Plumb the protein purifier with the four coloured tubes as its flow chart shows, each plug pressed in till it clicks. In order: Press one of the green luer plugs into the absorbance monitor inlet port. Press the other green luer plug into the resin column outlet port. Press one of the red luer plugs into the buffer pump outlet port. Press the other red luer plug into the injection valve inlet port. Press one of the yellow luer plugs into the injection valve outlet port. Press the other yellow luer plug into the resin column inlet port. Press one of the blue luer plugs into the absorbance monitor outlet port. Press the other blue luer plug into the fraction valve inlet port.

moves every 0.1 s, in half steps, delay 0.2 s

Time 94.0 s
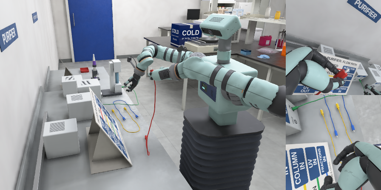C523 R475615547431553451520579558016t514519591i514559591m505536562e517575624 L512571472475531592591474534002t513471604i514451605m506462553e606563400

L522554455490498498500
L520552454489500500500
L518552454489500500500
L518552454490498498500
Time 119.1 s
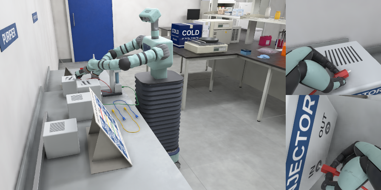C523 R384670683463539416486588546004t515525591i515546593m505538553e428617775 L371643681470576557589501545002t516471604i515451605m506462553e469600630

hold
Rt500504498i502492496
Rt500507497i502490494
R497498501t501512494i503486490m500499501
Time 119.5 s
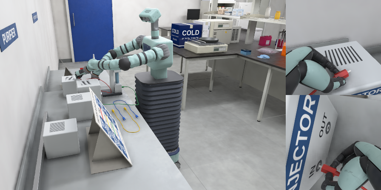C523 R383670682463539416486588546004t515525591i516546593m505538553e428617775 L371643681470576557589501545002t516471604i515451605m506462553e469600630

R494498499t502519490i503481485
R492498498t503521487i504479482m500500499
R490498497
R489498496 L503512504
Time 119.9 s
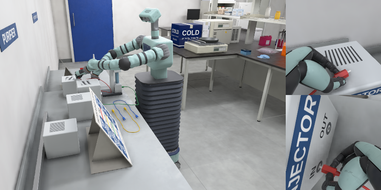C523 R383670682463539416486588546003t514525591i516545592m505537554e428617774 L371643681470576557589501545002t516471604i515451605m506462553e469600630

R484496496
R482496495i505479483
R482496495
hold
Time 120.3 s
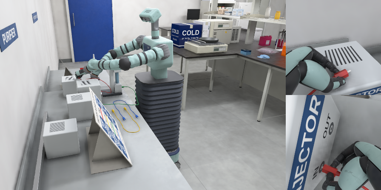C523 R381670682463539416486588546003t514526591i516546592m505538553e428616773 L371643681470576557589501545002t516471604i515451606m506462553e469600630

hold
hold
R498496499
R506498501
R506498501
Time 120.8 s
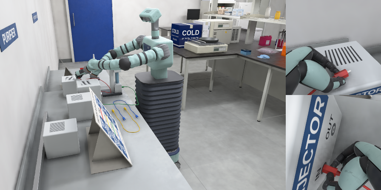C523 R381670682463539416486588546003t514526591i516546592m505538553e428616773 L371643681470576557589501545002t516471604i515451605m506462553e469600630

hold
hold
hold
Rt501511494i503488493 L503514502512500502500
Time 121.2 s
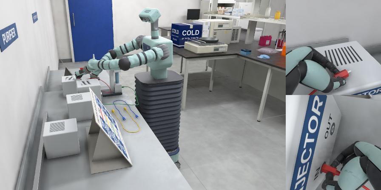C523 R382670682463539416486588546003t515526591i516546592m505538553e428616773 L371643681470576557589501545002t516471604i515451605m506462553e469600630

Rt499500500i500499500 L503514502524500507500
Rt500499500i500501500 L504516500527500509500
Rt500498500i500501500 L504516500525500509500
Rt500498499i500501499 L503514502515500506500
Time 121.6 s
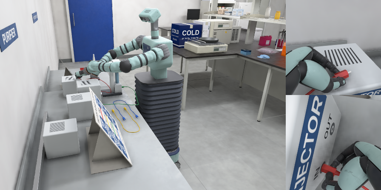C523 R382670682463539415486588546005t515525592i515547593m505538553e428616774 L371643681467566568589499545002t516471604i515451605m506462553e472605627

R502498501t500497499i500502499
Rt499494500i499509498m500499504
Rt499497500i499510498m500500505
Rt499501500i499506499m500500506
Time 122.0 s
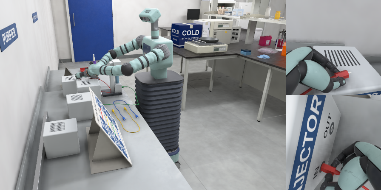C523 R382670682463539415486588546010t515522591i515550592m505537553e428616774 L371643681464560572589499545002t516471604i515451605m506462553e473609627

R503498504t500501499i500504500m500500505 L503508504
R513492517t500499500i500503501m500500504 L503494504
R524482534t500498500m500499503 L503478502502500497500
R528468548499504497500 L514456499506496494500
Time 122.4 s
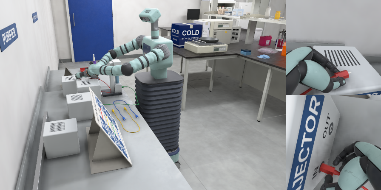C523 R383669683463539416486588546014t514521590i514558591m505537560e427616776 L371643681465560572589499545002t515471604i515451605m506462553e473608626

R528456557499506493500 L531444494512492491500t500490497i500510496
R522448554500510491500m500500501 L546444487520488486500t500491498i500509497
R515446543501512489500 L555452483524486482500t501490497i501510496
R511446534501512487500 L556460481527484481500t501488496i502512496
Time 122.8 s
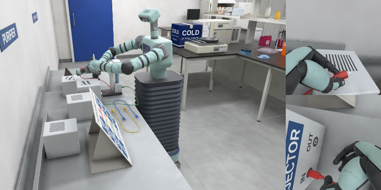C523 R388661695460540417492588547016t514519591i514560592m505536562e427611788 L376633680465556575586488550002t514472605i513451605m506462553e476603620

R513448530500512488500 L559466481527484481500t501486495i502513495
R515450527500512491500 L561470482526484482500t502485494i503514494
R517450523502514492500 L563472483526482482500
R520452521502512492500 L564474484526482482500
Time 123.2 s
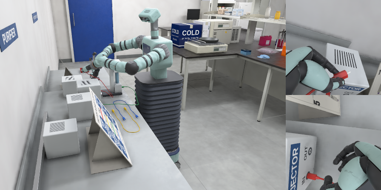C523 R391650702456544422504588547016t514519591i514560592m505536562e426604795 L389625675461546580576467556002t514471604i513451605m506462553e484602610

R521452519499512493500 L565476482526482482500
R521450519498512495500 L565482482527482481500
R521450519498510495500 L564486483527482481500
R520452521498510495500 L566492484524484482500
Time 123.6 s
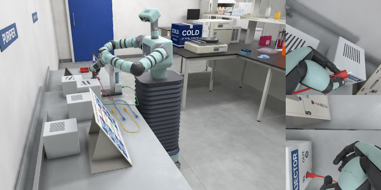C523 R395640707451546426512588546016t514519591i514560592m505536562e426597798 L403620671455535582562446557002t514471604i516451605m506462553e494601602

R517454523498510495500 L566500484524484482500
R516454525498508495500 L564510484525482480500
R516454525497508496500 L562518484525482480500
R515456527499508497500 L559530485525482480500
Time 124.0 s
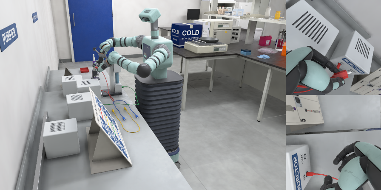C523 R398630712448547429519588544016t514519591i514560592m505536562e427592803 L416621667448527581545428553002t514471604i516451605m506462553e505602596

R514456528499508497500 L555544483524482482500
R516458529499508497500 L550554485526480482500
R517456528499508497500 L543562485525480484500t503488496i500512495
R518454529500506500500 L534570485524480486500t502492498i499508497
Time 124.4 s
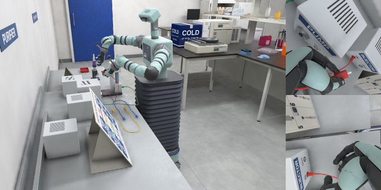C523 R401622717444547432523588542016t514519591i514560592m505536562e428587806 L427628664440520578529415544002t514471604i516451605m506462553e514606594

R520450530500506500500 L525574484524478486500t502494499i499506498
R522446531502508501500 L515576486525474489500m499500501
R524442532503508502500 L507576488523474492500t501493498
R525438533503506502500 L501572489522474494500t501491497i501508497
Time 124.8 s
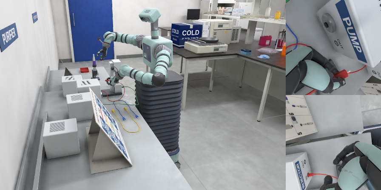C523 R406611725440547435526588541016t514519591i514560592m505536562e431579813 L433646659428512568511405528003t515472605i513450605m506462553e527619595

R525434533505506503500 L496568491522472494500t501490497i502509497
R524438530505506503500 L492562491519474495500t501489496i502511496
R522444526504504505500 L491554492516476495500t500488496i502512496m500500499
R518452521503504504500 L491542495514480496500t500486495i502514495
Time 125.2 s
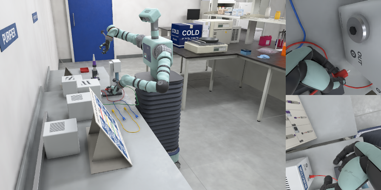C523 R411597732436548440526587542016t514519591i514560592m505536562e435570817 L431662656416505554503401513002t516471604i514450605m505462553e533633603

R515462518503504502500 L493532496510484499500t500486495i502515495
R508478509 L497516498t500490497i501510497
R503492502 Lt500494498i501506498
Lm500500501
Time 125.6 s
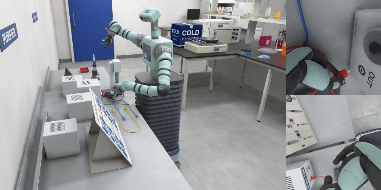C523 R414590736434548443525587543016t514519591i514560592m505536562e437566818 L429669655411503545500400506002t515471604i513451605m505463553e535639608

Lt499494498i501507498
hold
R503496502 L502498501
L497496501500504500500
